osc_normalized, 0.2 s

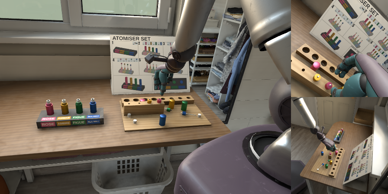R 577 -94 120, 6 -1 -100, 97 -25 6, 30, tips 15 24 125, 24 69 126, 6 69 125, -10 40 66, -21 39 59. Camera -31 339 479, 76 -45 -47, -48 -87 7

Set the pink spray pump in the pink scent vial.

[0.000, -0.005, -0.015, 0.000, 0.000, 0.000, 0.39, 0.000, 0.000, 0.000, 0.000, 0.000, 0.000, 0.000, 0.000, 0.000, 0.000, 0.000, 0.000, 0.000, 0.000, 0.000]
